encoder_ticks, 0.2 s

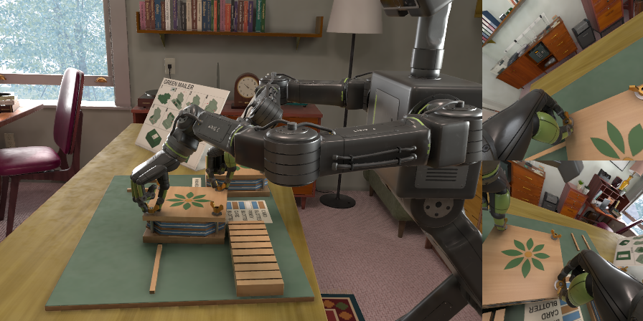R joints 87 31 -93 116 48 -95 116, 485 -81 98, 9 15 -98, 88 -47 1, 4, tips 5 32 124, 17 58 125, 6 44 72, -10 41 64, -21 39 58. L joints 86 18 -88 75 52 -76 72, 633 69 97, -1 0 -100, -98 -18 1, 5, tips 18 -32 125, 16 -60 125, 7 -44 73, -10 -41 65, -22 -39 58. Torso joints 400. Base. Camera 446 992 508, -2 -95 -31, -100 1 2
3039,2399,994,3370,2594,970,3372,4,5,32,124,17,58,125,6,44,72,-10,41,64,-21,39,58,3028,2253,1046,2898,2635,1180,2864,5,18,-32,125,16,-60,125,7,-44,73,-10,-41,65,-22,-39,58,400,0,0,2048

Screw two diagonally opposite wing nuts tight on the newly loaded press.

3059,2480,973,3394,2606,1159,3119,2,15,35,125,16,59,125,6,44,72,-10,41,63,-21,39,58,3027,2307,1051,2915,2707,1303,2647,5,18,-31,125,15,-61,126,7,-44,72,-10,-41,64,-21,-39,57,400,0,0,2048
